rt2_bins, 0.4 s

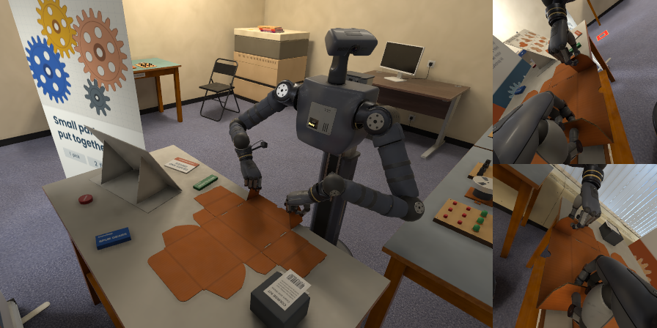R 396 -91 850, 4 10 -99, 32 94 10, 0, tips 15 37 105, 19 52 108, 6 45 62, -10 42 56, -22 41 51. L 391 120 850, 4 -10 -99, -35 93 -10, 0, tips 16 -37 105, 19 -52 109, 7 -45 62, -10 -43 56, -22 -42 51. Base. Camera 1130 635 1559, -60 -64 -49, -74 67 3

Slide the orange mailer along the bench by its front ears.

0 129 129 130 128 128 128 255 129 127 128 128 128 127 128 128 128 128 128 128 128 128 128 128 127 131 128 128 127 254 128 128 128 128 128 128 128 128 128 128 128 128 128 128 128 128 128 128
